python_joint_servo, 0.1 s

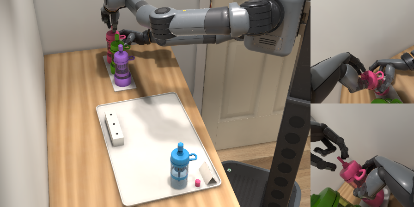R joints 20 -4 -12 65 17 -6 65, 720 -32 89, 51 82 -25, 85 -53 0, 50, tips 18 12 124, 26 78 125, 6 78 125, -14 43 57. L joints 76 30 -76 66 82 -42 3, 717 -24 184, 2 -2 -100, -66 75 -3, 25, tips 16 -26 123, 25 -68 124, 6 -68 125, -13 -40 66. Torso joints 772. Camera -85 1511 1183, 28 -72 -64, -93 -37 0
right.servo_j([0.341, -0.071, -0.213, 1.141, 0.293, -0.104, 1.139])
right.gripper.move(0.050)
right.move_thumb(0.018, 0.012, 0.124)
right.move_index(0.026, 0.078, 0.125)
right.move_middle(0.006, 0.078, 0.125)
right.move_ring(-0.014, 0.043, 0.057)
left.servo_j([1.323, 0.520, -1.321, 1.149, 1.428, -0.734, 0.045])
left.gripper.move(0.025)
left.move_thumb(0.016, -0.026, 0.123)
left.move_index(0.025, -0.068, 0.124)
left.move_middle(0.006, -0.068, 0.125)
left.move_ring(-0.013, -0.040, 0.066)
torso.move(0.772)

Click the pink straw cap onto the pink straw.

right.servo_j([0.339, -0.073, -0.213, 1.142, 0.291, -0.105, 1.138])
right.gripper.move(0.035)
right.move_thumb(0.020, 0.042, 0.118)
right.move_index(0.026, 0.064, 0.123)
right.move_middle(0.005, 0.062, 0.121)
right.move_ring(-0.013, 0.043, 0.057)
left.servo_j([1.350, 0.579, -1.313, 1.250, 1.415, -0.796, 0.109])
left.gripper.move(0.024)
left.move_index(0.026, -0.067, 0.124)
left.move_middle(0.006, -0.067, 0.124)
